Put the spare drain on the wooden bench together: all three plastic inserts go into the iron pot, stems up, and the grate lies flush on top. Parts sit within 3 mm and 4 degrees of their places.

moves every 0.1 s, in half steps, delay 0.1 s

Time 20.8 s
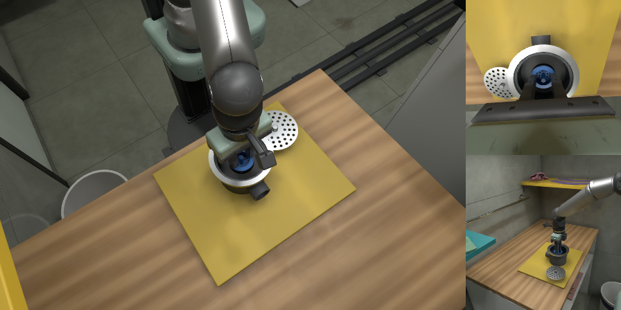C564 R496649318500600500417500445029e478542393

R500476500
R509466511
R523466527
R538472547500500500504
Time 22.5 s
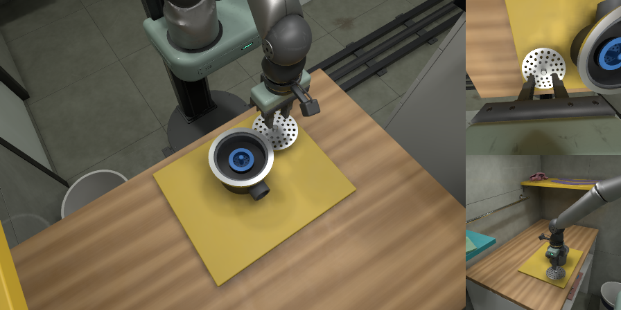C564 R516652343500600500417500445033e480537405

R500514500
R500528498
R500538498
R500540500
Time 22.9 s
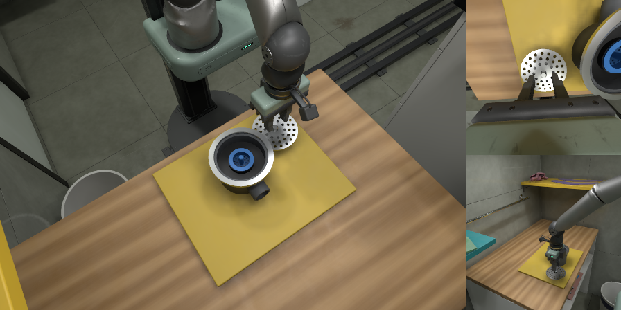C564 R516656343500600500417500445033e481538403

R500530500
R500518500
hold
hold
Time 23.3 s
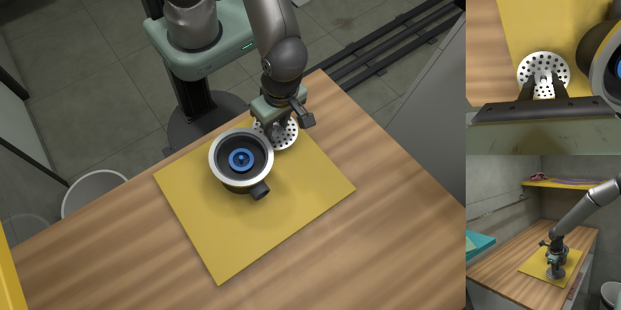C564 R516662343500600500417500445033e484540399

R500500500500500500466
hold
hold
hold
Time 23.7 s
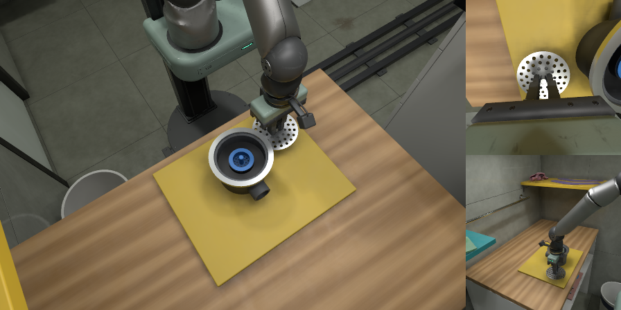C564 R516662343500600500417500445013e484540399

R500498500
R500484502
R502462502
R503434504
R505414505
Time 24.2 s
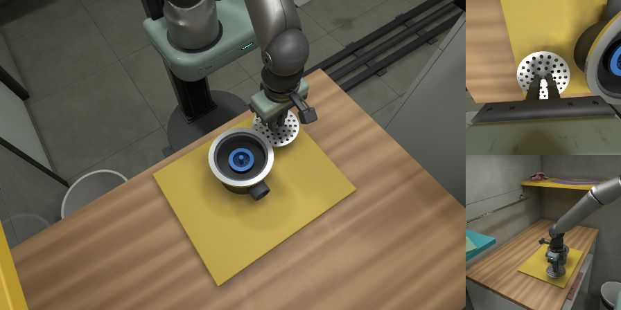C564 R516654344500600500417500445013e481538404

R504414502
R499430496
R481456475
R462476453
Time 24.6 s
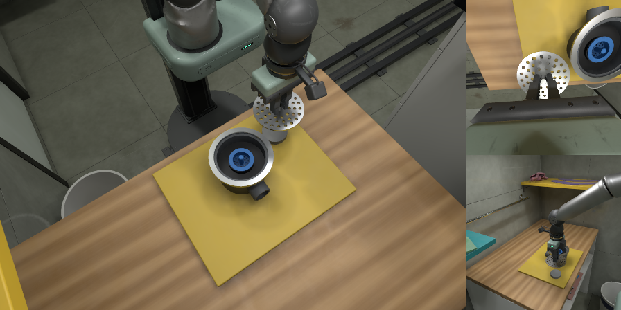C564 R515639342500600500417500445013e476535410

R445490437
R438496428
R439502426
R444504431
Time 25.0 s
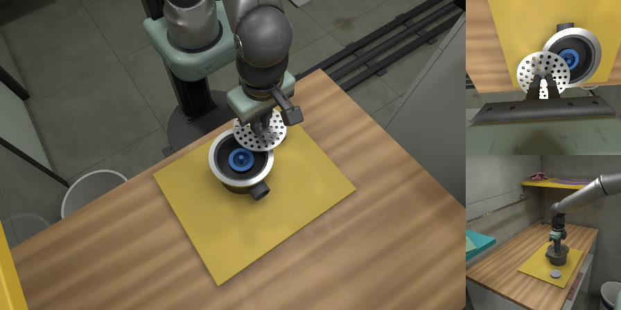C564 R504638328500600500417500445013e476537405

R456508448
R472510468
R488506486
hold
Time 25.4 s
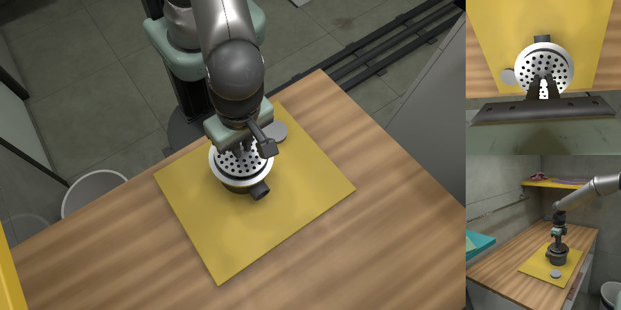C564 R496640318500600500417500445013e476540397

hold
hold
R502508500
R502518500
R500522500
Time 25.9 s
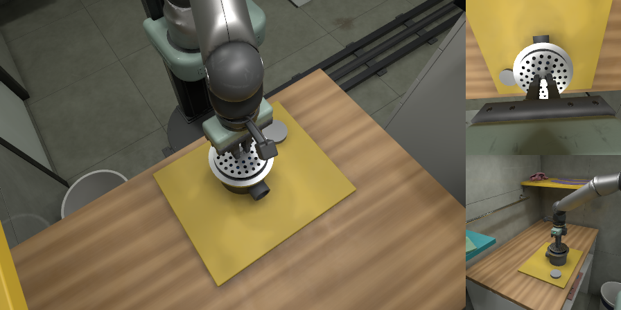C564 R496641318500600500417500445013e477540396

R500516500
hold
hold
R500502500500500500537
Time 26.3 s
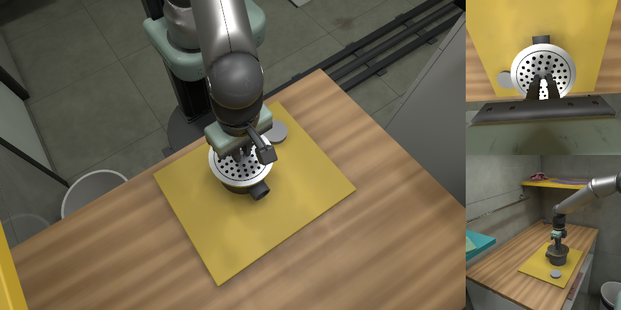C564 R496644318500600500417500445013e477541395

hold
hold
R500502500
R500498500500500500540
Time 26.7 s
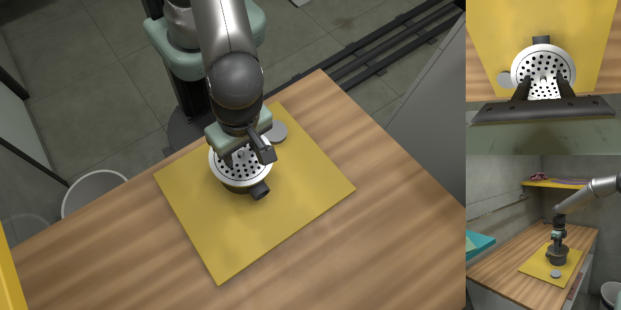C564 R496645318500600500417500445050e477541394

R500480500500500500540
R500458500500500500530
R500430500
R500414500
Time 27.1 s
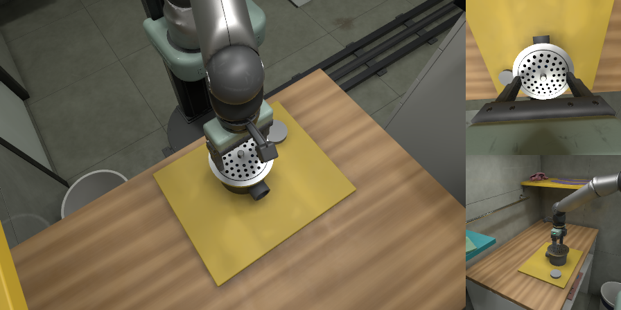C564 R496640318500600500417500445092e476540396

R500424500
R500450500
R500476498
R500492500
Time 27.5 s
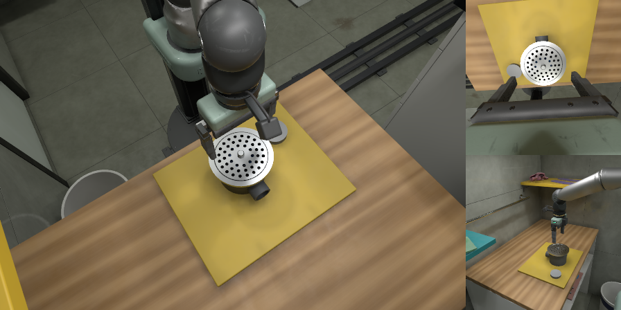C564 R496625318500600500417500445110e474538402

hold
hold
hold
hold
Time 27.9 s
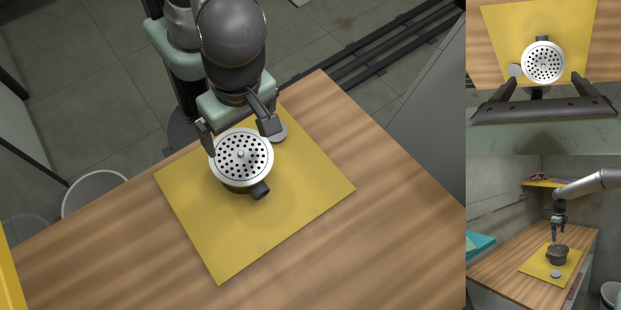C564 R496623318500600500417500445110e474538402

hold
hold
hold
hold
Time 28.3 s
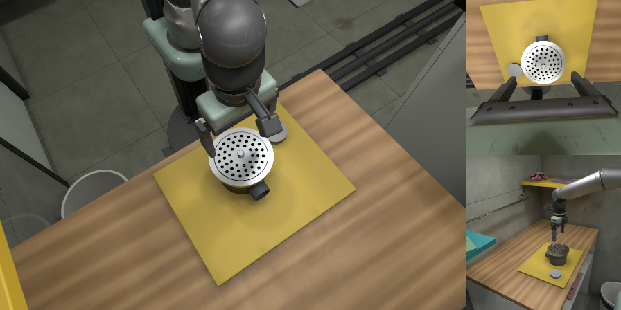C564 R496624318500600500417500445110e474538402

done
